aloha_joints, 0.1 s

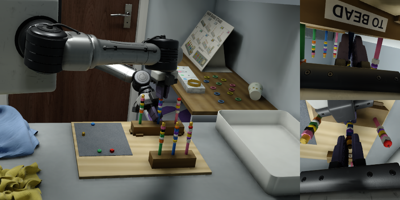R joints 84 -7 -105 57 93 -75 146, 566 114 181, 0 0 -100, 99 15 0, 11. L joints 48 37 -72 77 113 -43 -72, 564 126 77, 13 -80 -59, 99 17 0, 9. Torso joints 409. Base. Camera -179 -1295 831, 41 82 -39, 91 -40 11
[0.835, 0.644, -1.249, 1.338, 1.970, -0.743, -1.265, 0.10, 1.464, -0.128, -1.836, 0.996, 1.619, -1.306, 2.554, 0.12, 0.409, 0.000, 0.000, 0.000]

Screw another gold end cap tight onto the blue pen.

[0.836, 0.644, -1.250, 1.339, 1.968, -0.741, -1.265, 0.05, 1.463, -0.128, -1.835, 0.995, 1.616, -1.306, 2.596, 0.28, 0.409, 0.000, 0.000, 0.000]
